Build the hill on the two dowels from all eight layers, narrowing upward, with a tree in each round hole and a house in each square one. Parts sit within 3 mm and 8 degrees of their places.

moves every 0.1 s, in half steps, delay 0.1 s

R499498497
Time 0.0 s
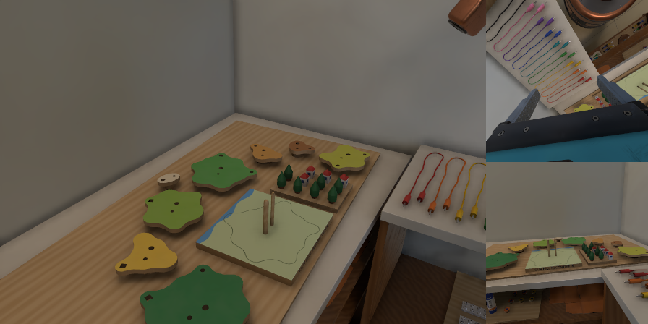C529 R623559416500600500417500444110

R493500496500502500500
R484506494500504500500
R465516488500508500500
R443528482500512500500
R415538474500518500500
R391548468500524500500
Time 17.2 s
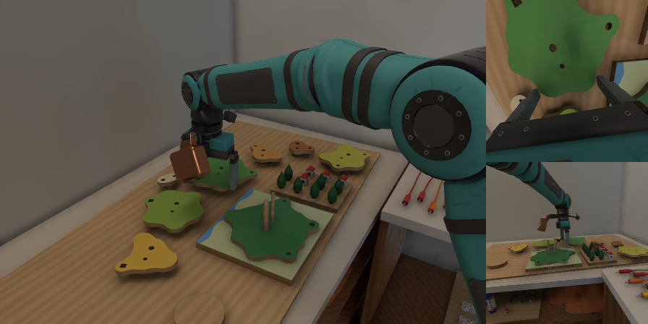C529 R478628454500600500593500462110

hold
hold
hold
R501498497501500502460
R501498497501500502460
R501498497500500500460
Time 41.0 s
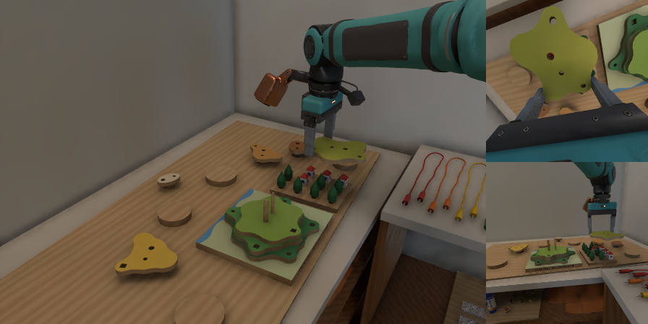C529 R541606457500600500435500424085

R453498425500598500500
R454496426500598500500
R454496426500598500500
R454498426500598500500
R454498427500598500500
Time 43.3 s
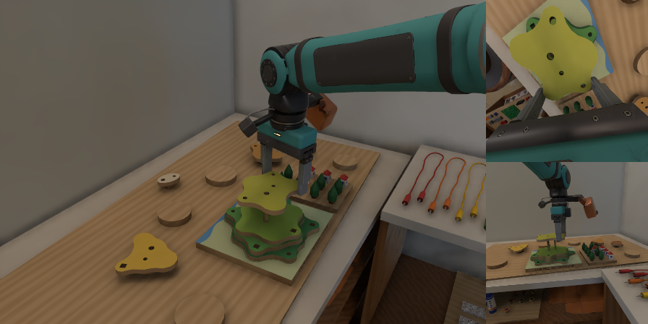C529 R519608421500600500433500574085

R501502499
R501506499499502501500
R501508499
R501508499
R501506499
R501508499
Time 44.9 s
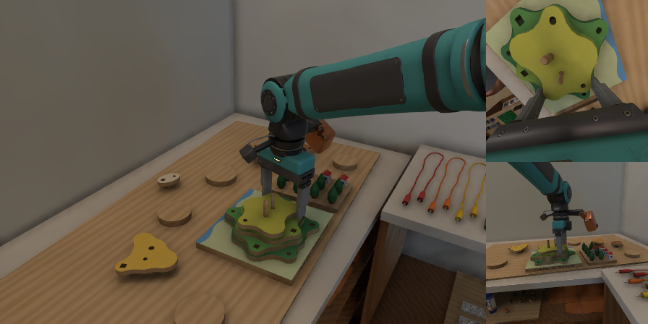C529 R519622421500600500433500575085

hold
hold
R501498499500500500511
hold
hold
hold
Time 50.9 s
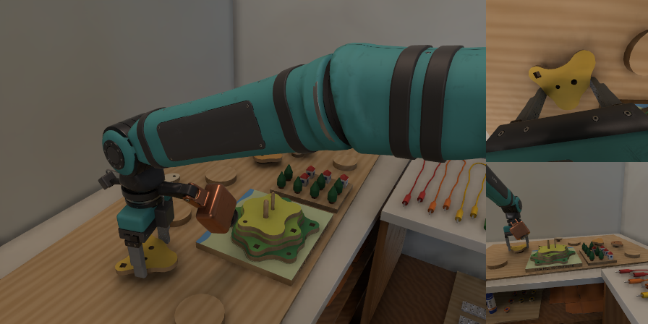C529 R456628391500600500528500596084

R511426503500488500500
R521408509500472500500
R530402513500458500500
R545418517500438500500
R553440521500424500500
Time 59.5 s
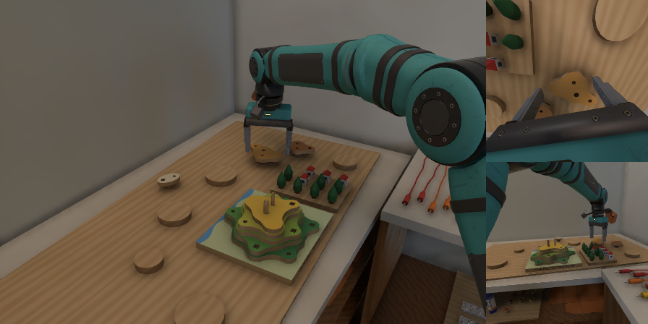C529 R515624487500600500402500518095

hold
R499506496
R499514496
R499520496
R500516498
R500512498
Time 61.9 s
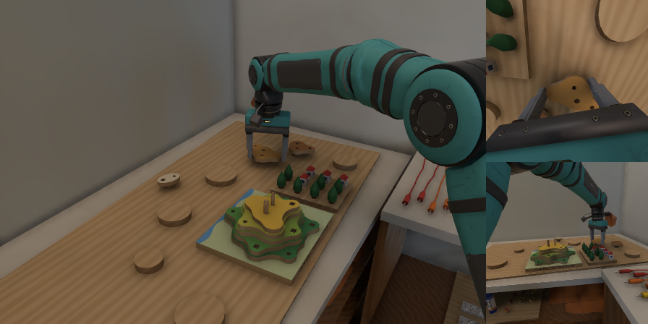C529 R514628487500600500402500517079

R500424486500486500500
R498406474500472500500
R496402460500458500500
R496418444500438500500
R496438430500424500500
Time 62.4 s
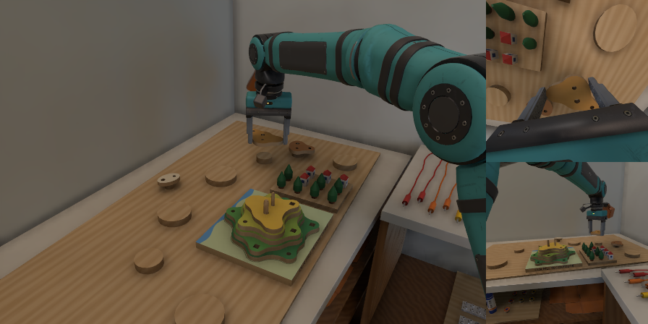C529 R514612482500600500400500499079

R495466420500412500500
R494484415500406500500
R495494414500402500500
R496496412500402500500
R495496412500402500500
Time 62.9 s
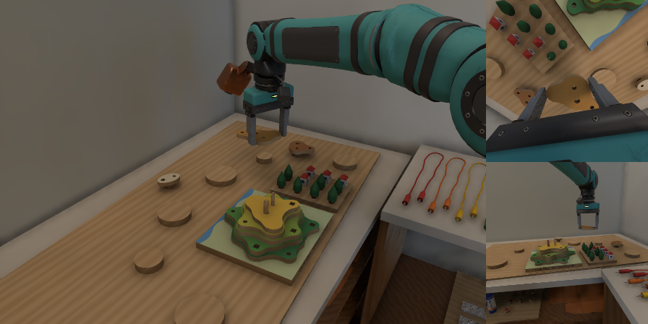C529 R513606465500600501424500435079

R495496411500402500500
R495498414498402501500
R496498412498402501500
R495498415498404501500
R496496413500402500500
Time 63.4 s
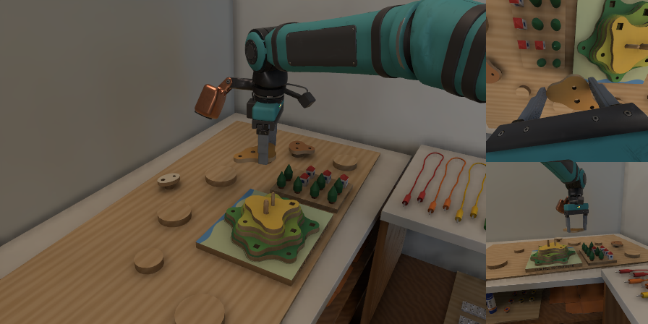C529 R512606446500600500489500401079

R495498412500402498500
R495496413498402500500
R496498416498406499500
R496498420498410499500
R497498430500422500500
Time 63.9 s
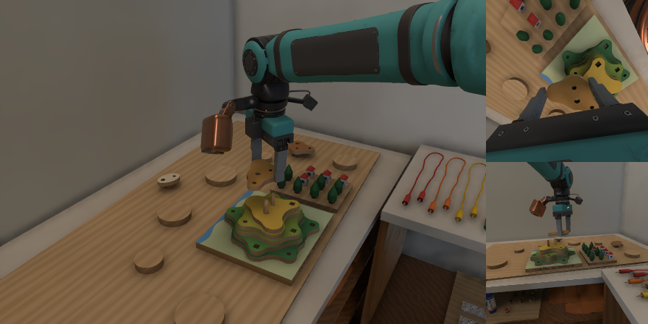C529 R511606428500600500559500419079

R496498442500436500500
R498504460497454500500
R500508474499470498500
R500508486
R500502493500494500500
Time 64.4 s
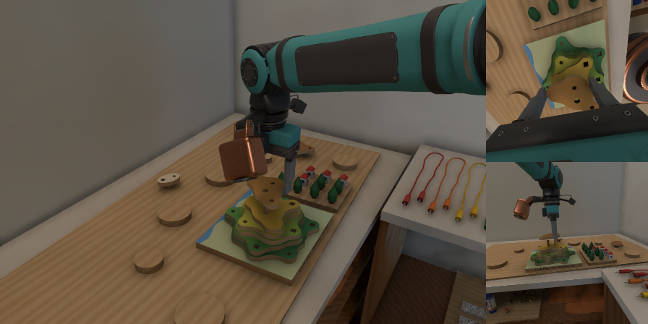C529 R510607418500600500586500449079

hold
hold
hold
R502502499
R502506499500502500500
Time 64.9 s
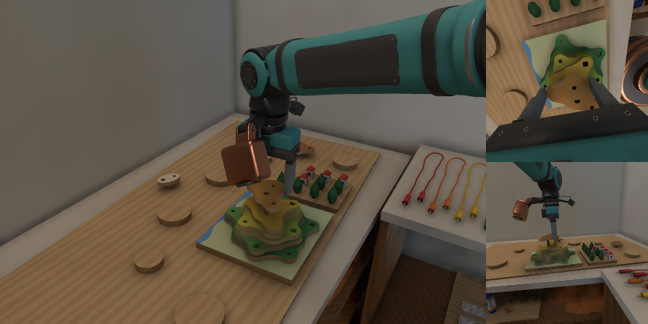C529 R510607417500600500587500450079

R502510499
R502510499
R502510499
R502512499
R502518499
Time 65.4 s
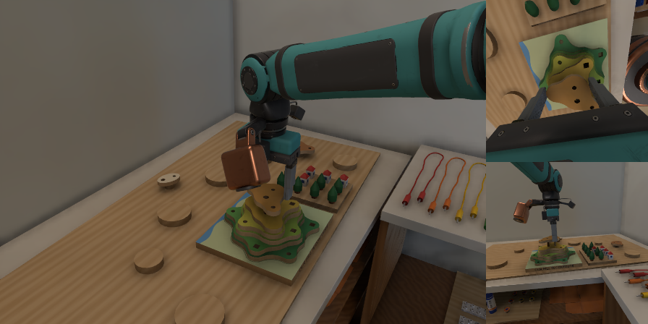C529 R510610417500600500586500450079

R501526497
R501526497
R499520498
R500512500
R502508499
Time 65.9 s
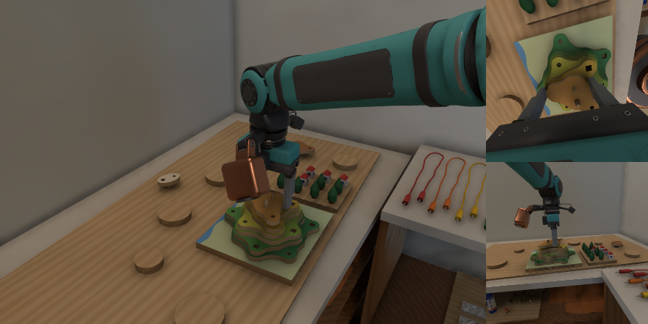C529 R510615417500600500586500450079

hold
R501500497
hold
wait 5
R502498499500500500510
hold
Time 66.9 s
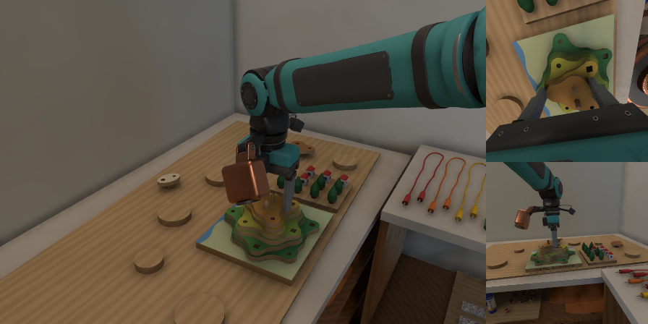C529 R510616417500600500586500450088

hold
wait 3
R502486499
R502476499
R504468507
R509470520
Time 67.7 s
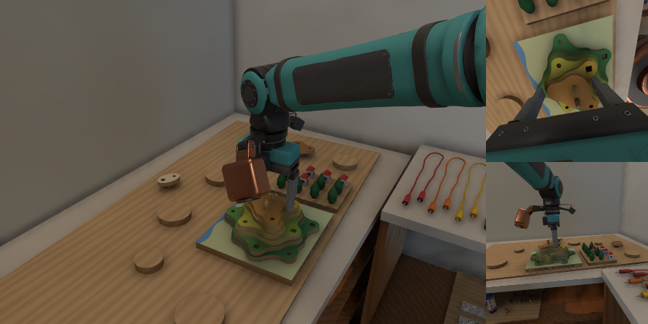C529 R510614417500600500586500450089

R517480546
R527490570501502502500
R536498597
R543498621500504500500
R550498636
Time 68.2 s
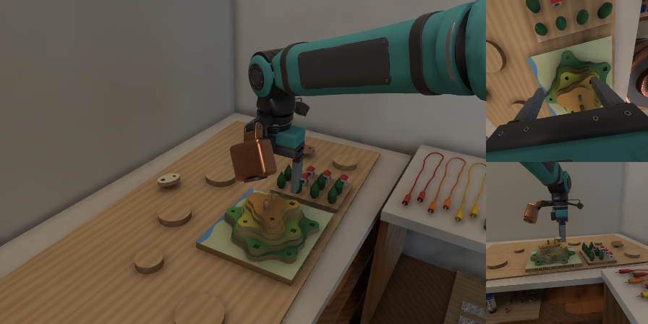C529 R515611431499600500586500449089

R552498643502504499500
R554500645
R553502646502504499500
R552512646
R553522646502504499500
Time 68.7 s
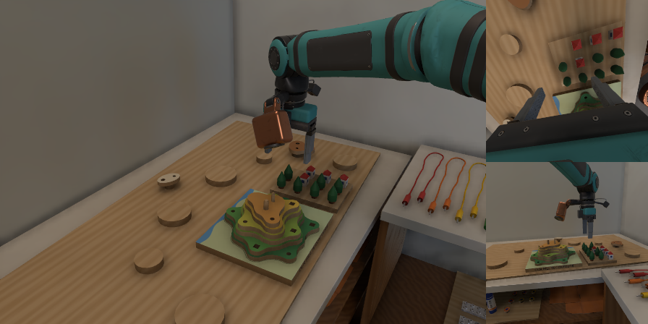C529 R526611462500600499585500447089

R551534642
R550542636502504499500
R542546618
R535542599
R523530568503502501500
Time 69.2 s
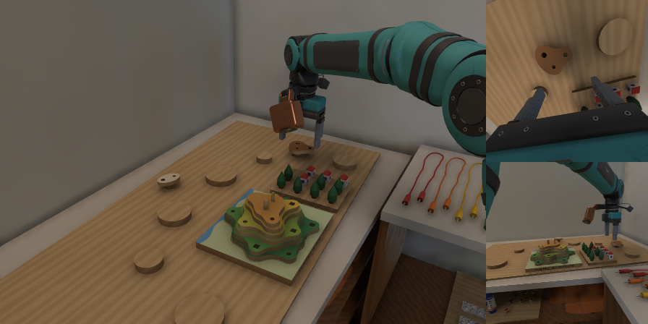C529 R537620493500600499583499445089

R517518544
R506508520
hold
hold
R501498497
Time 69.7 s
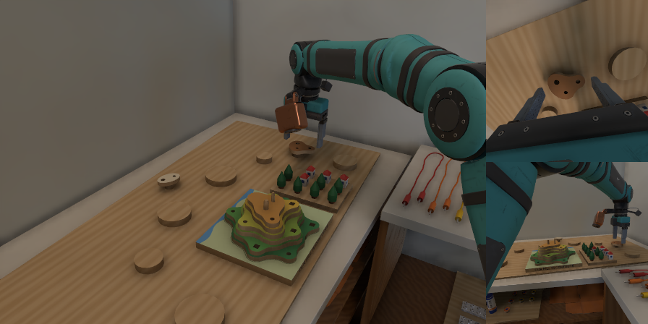C529 R540624501500600500583500444089

hold
R501498497
R499506498
R498514497
R498520497
R499518496
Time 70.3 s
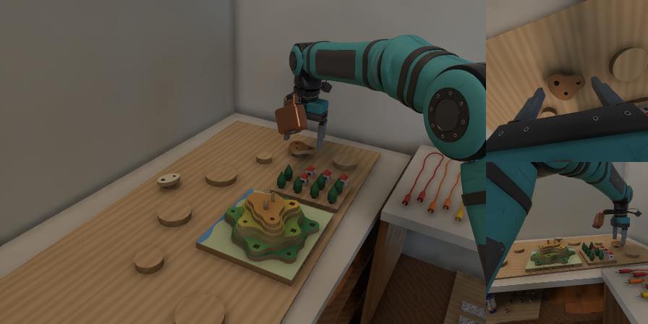C529 R540626501500600500583500444089

R501512497
R501508497
R499504498
hold
hold
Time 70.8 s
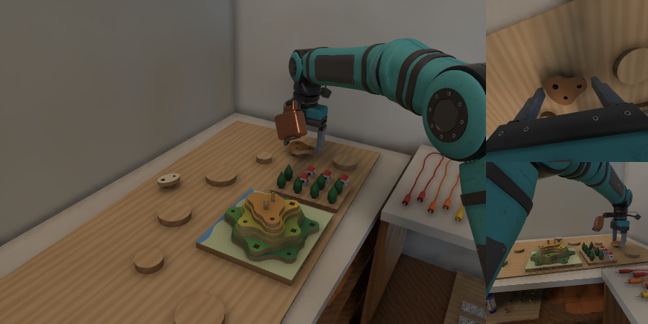C529 R540629500500600500583500444089

R501496497500502500460
R501496497500502500460
R501496497500500500460
hold
R499498498
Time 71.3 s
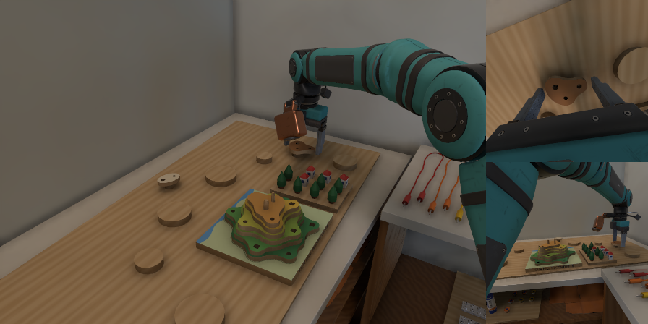C529 R540629500500600500583500444089

hold
R499498498500500500490
R499498498500500500490
R501498497500500500490
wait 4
R499486498
R499472498502502499500
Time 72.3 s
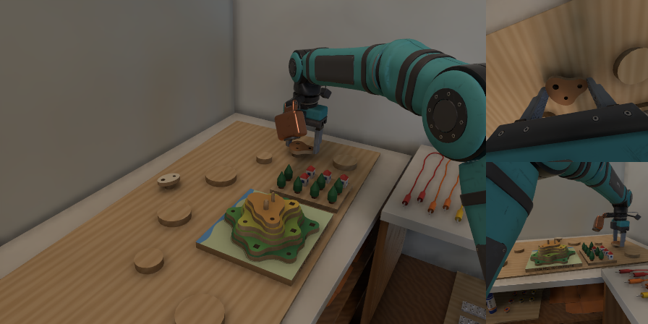C529 R540629500500600500583500444074

R497444492502506499500
R494422485500514500500
R489404471500530500500
R485400459500546500500
R478416441500564500500
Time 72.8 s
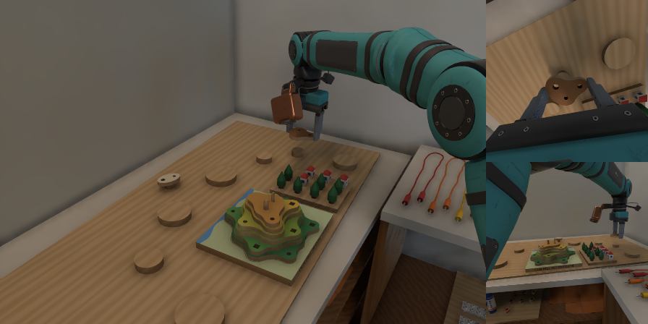C529 R538613497500600500573500432074

R475438427500580500500
R472466417500592500500
R470484412500598500500
R467494411500598500500
R468498411500598500500
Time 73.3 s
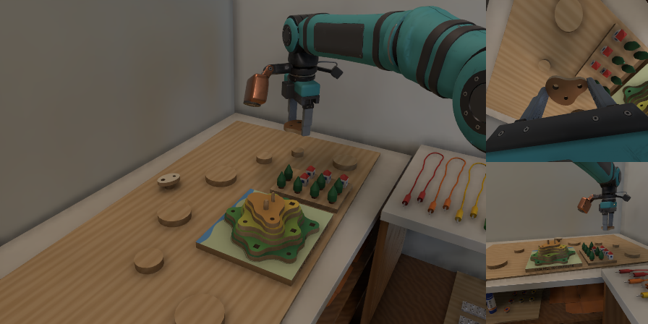C529 R533606482500600500522500402074

R470498411500600500500
R469498410500600502500
R467496412500600502500
R469496411500600500500
R467496412500600500500
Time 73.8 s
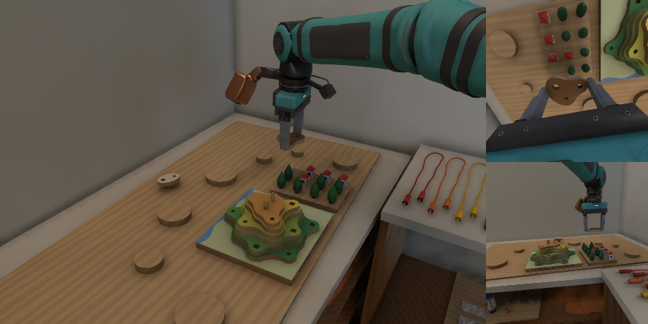C529 R526606463500600500448499414074

R469498412502600499500
R468496411500600500500
R470496410500600500500
R468496411500600500500
R470496411500600500500
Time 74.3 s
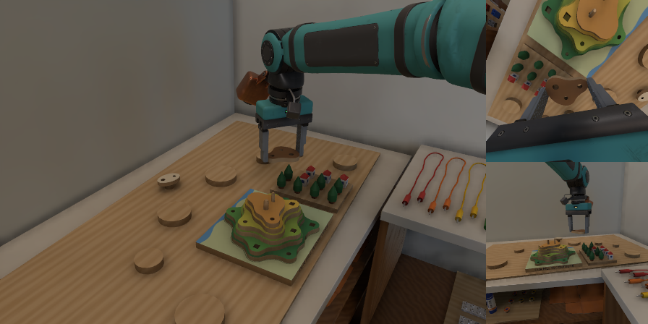C529 R519606444500600500403500474074

R468498411500600500500
R469498411500600500500
R469498413500598500500
R471496419500594500500
R474496428498582501500
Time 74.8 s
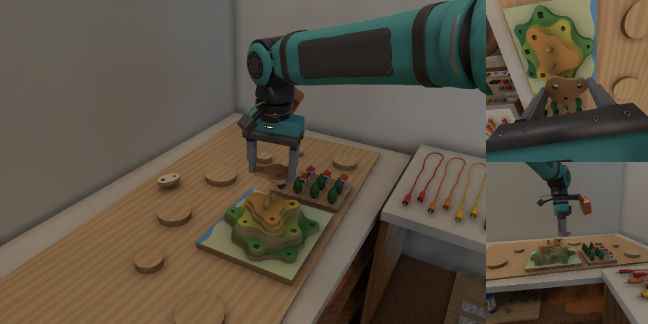C529 R512606423500600501416499554074

R480498439497568499500
R487504456497548500500
R493508473500530500500
R496508486500516500500
R499502494500506500500
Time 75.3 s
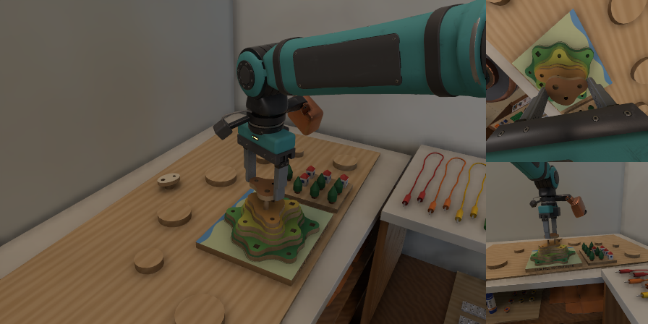C529 R508607414500600500441500580074

hold
hold
R503502500
R503506500
R500510500
R500512500
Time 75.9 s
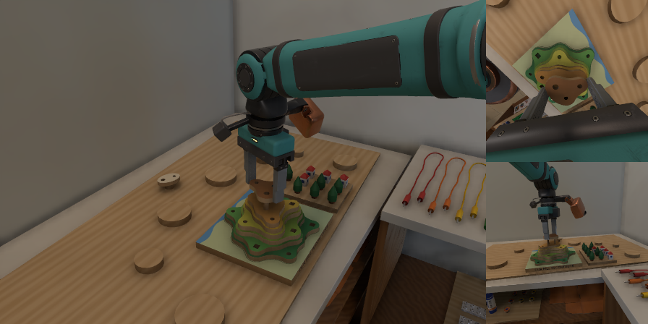C529 R508608414500600500441500581074

R500512500
R501512498
R501512498
R501516498
R501516498
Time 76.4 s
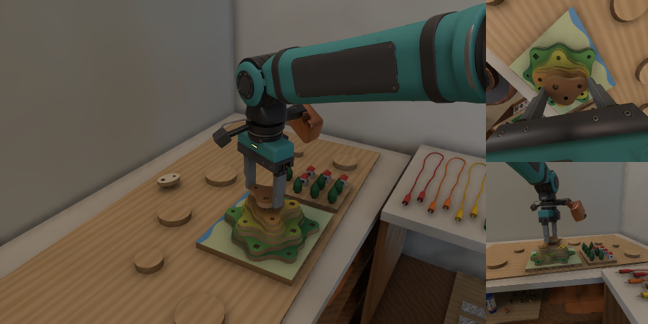C529 R508611414500600500441500581074

R501514498
hold
R501502498
hold
hold
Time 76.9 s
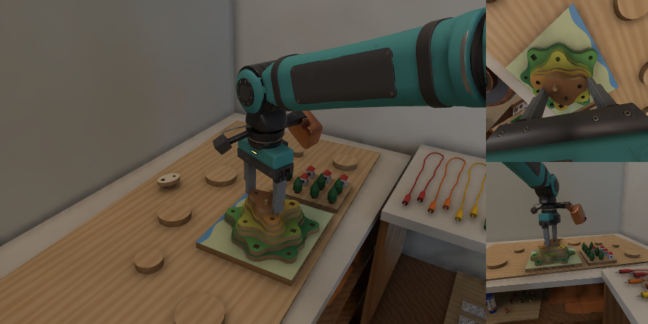C529 R508614414500600500441500581074

R501498498500500500510
hold
hold
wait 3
R501486498
R500474500
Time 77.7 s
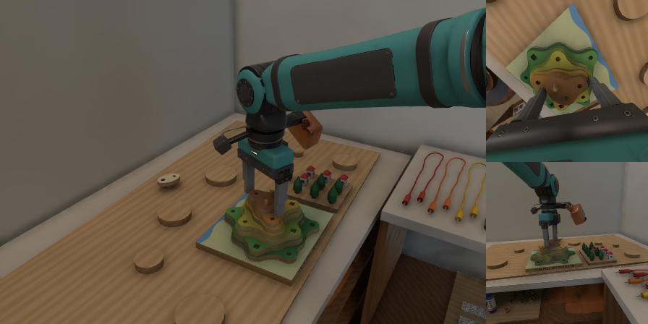C529 R508614414500600500441500581084

R494456505
R485450511
R466458527
R448474541
R424490561
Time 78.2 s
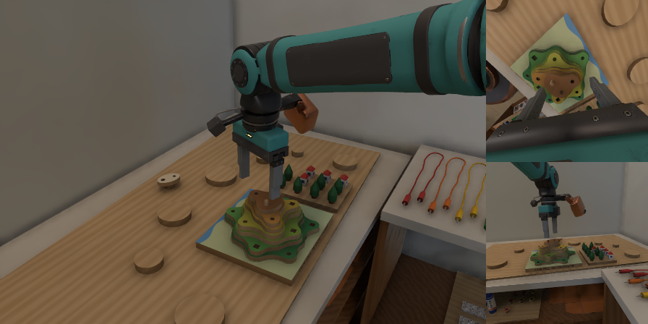C529 R503605418500600500441500581084

R405496577502502501468
R390500586
R386506593
R383520594
R384536594500502500500
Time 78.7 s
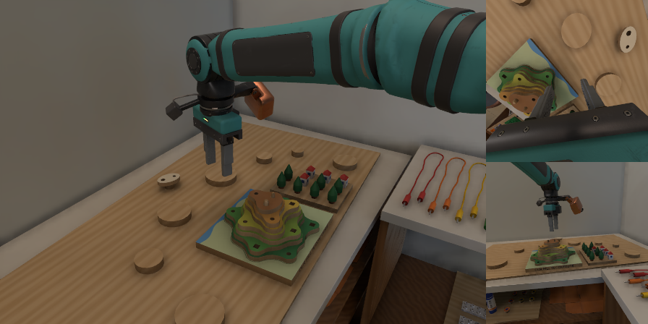C529 R480606437500600500442500581052

R385554592
R390566588
R407570576
R423562561
R446544542
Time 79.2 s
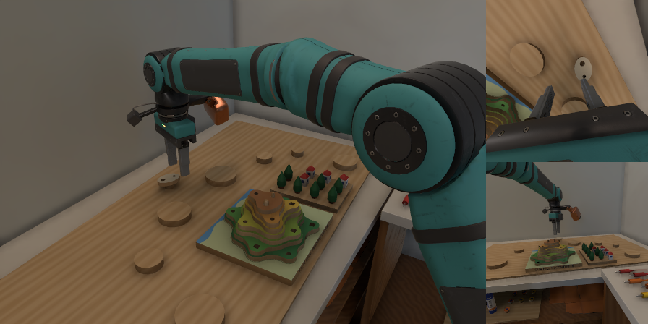C529 R457620455501600500442501582052

R466528527
R485512514
R497504505
hold
hold
hold
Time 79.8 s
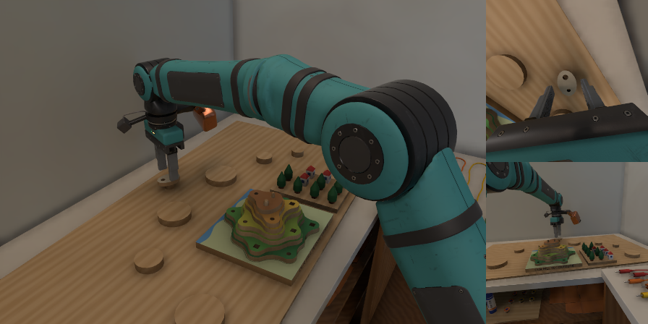C529 R453624459500600500442500582052

hold
hold
R503496500
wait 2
R503506500502502501500
R503514500
R503520500
R500518500
R500514500
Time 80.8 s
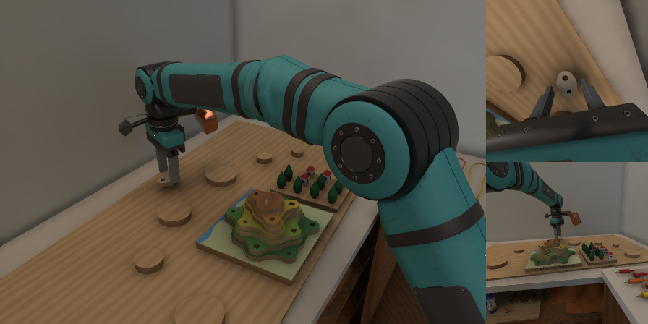C529 R453626459500600501443499582052

R501510498
hold
hold
hold
R500498500499500502460
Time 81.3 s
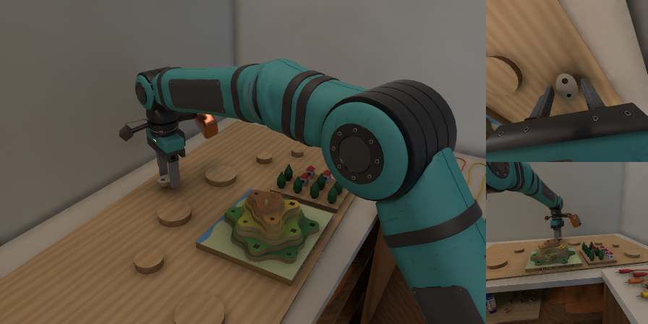C529 R453629459500600501443499582052

R500498500499500502460
R503498499500500500461
hold
hold
R501498498
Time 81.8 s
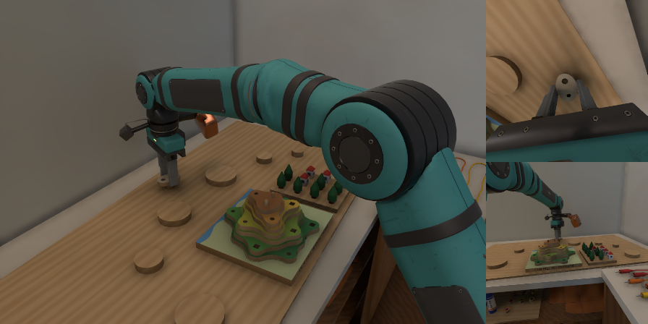C529 R453629459500600501443499582036

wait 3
R501486498
R501472498
R510442492500498500500
R520418485500496500500
R541400470500492500500
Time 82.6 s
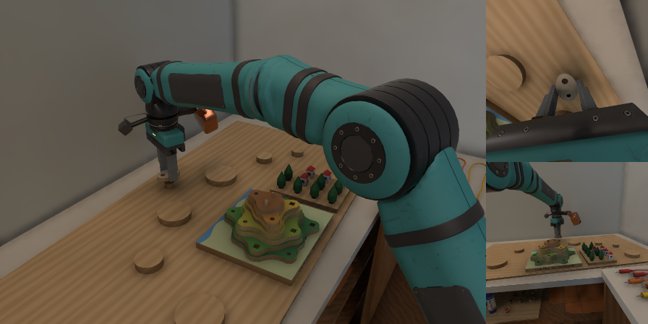C529 R453624459500600500443500582036

R561400452500488500500
R584420432500482500500
R603442417500478500500
R615470407498476499500
R622486404498474499500
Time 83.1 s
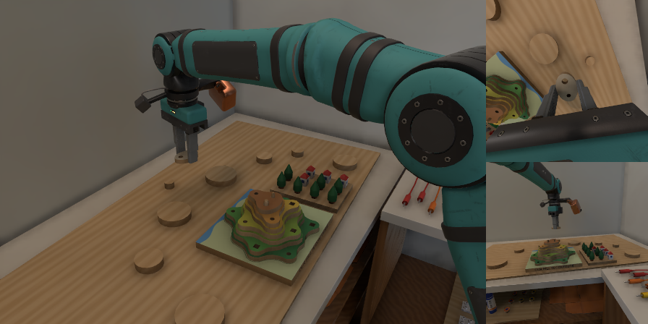C529 R469606446500600501433499575036

R624496402499474499500
R624498401500472500500
R622498402500474500500
R617496409500474500500
R603498420499478498500
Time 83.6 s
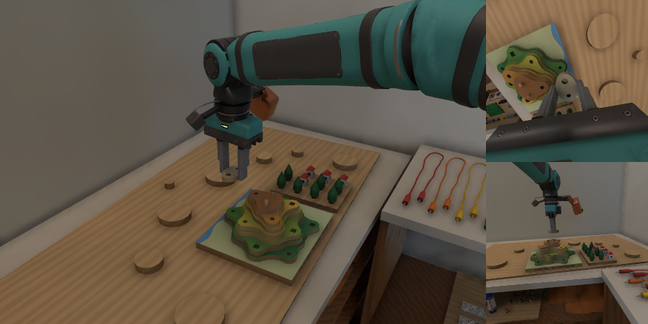C529 R498606423499600500419499558036

R584498432499482498500
R559504451499488498500
R539508468500492500500
R520508483
hold
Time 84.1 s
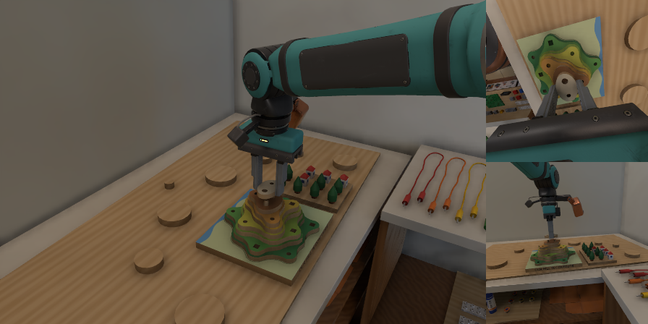C529 R511607413500600500413500550036

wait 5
R499498498
hold
hold
R500502500
R500506500502502499500
R500510500
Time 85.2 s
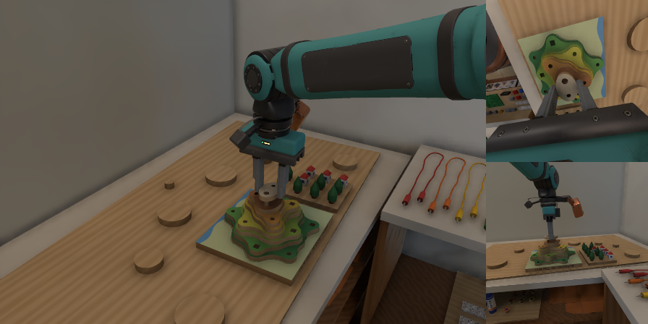C529 R511608412500600500413500550036

R501510497
R501510497
R501510497
R502508499
R502508499
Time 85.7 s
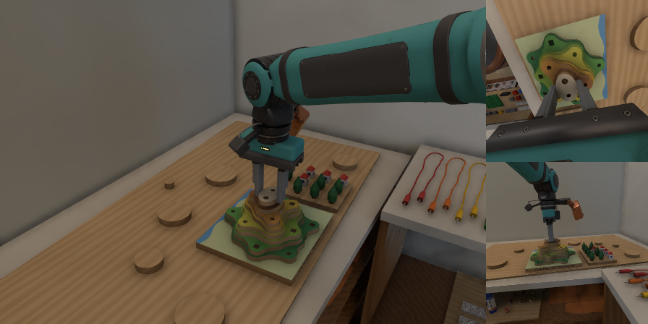C529 R511611412500600500414500551036

hold
hold
hold
R499498498500500500510
hold
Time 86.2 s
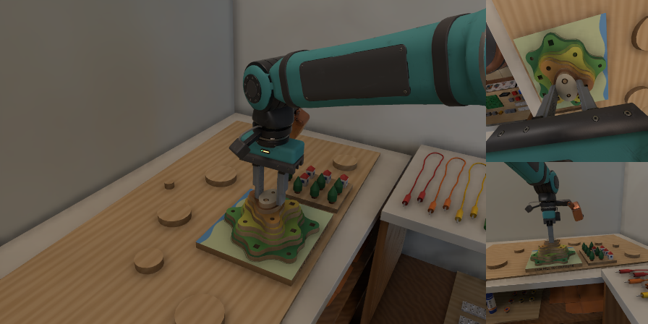C529 R511611412500600500414500551046

hold
R502496499
hold
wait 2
R502488499
R502480499
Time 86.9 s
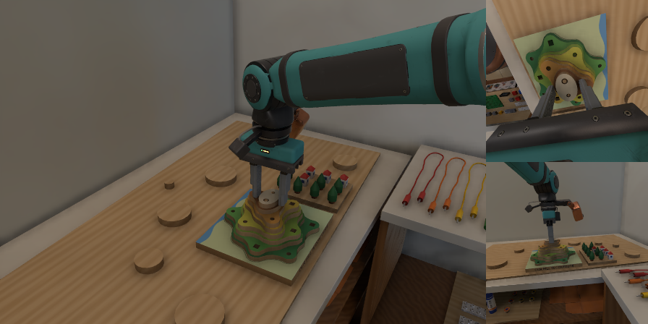C529 R511611413500600500414500551046

R505470504
R510470513
R518478531
R528490551
R542498575
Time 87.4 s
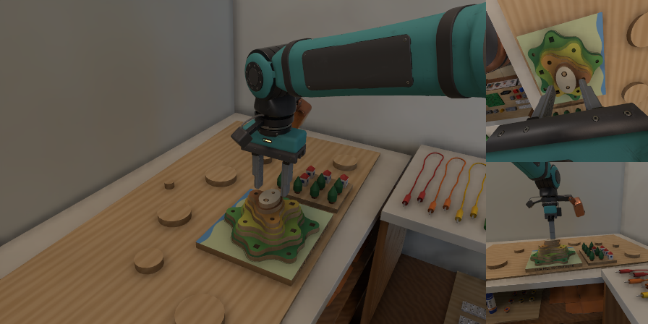C529 R513606416500600500414500551046

R553502594500498500484
R560512606
R561526608
R554544598
R544554581
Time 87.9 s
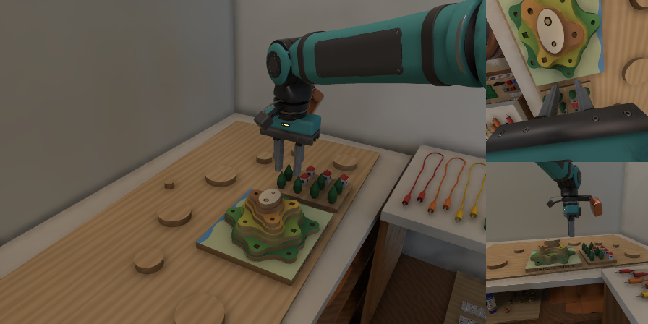C529 R523608435500600500413500550030

R532548555
R520534535
R511514515
hold
hold
